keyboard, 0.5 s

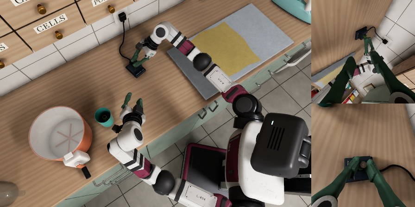R -108 891 561, -63 71 -32, -44 1 90, 12. L -93 777 312, -4 52 85, -79 -54 29, 34. Camera 960, -1 93 36, 100 1 0

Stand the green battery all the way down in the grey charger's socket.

R> f12 x6
